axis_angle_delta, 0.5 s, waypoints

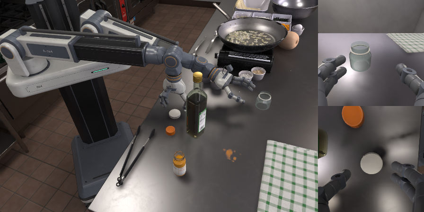R 480 371 953, -1 0 -100, -77 -64 1, 71, tips 0 -45 145, 12 44 146, -12 43 147. L 552 679 961, 81 52 -28, 55 -84 1, 90, tips 0 54 145, 12 -53 147, -12 -52 147. Camera 1187 80 1664, -70 22 -68, 36 93 -7

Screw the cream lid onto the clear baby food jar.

right position: -0.1 0.0 0.0; rotation: -0.14 -0.08 -0.99 0.3; gripper: 7.1; thumb: 0.0 0.0 0.0; index: 0.0 0.0 0.0; middle: 0.0 0.0 0.0
left position: -0.3 2.4 0.0; rotation: -0.02 0.01 1.00 5.0; gripper: 9.0; thumb: 0.0 0.0 0.0; index: 0.0 0.0 0.0; middle: 0.0 0.0 0.0
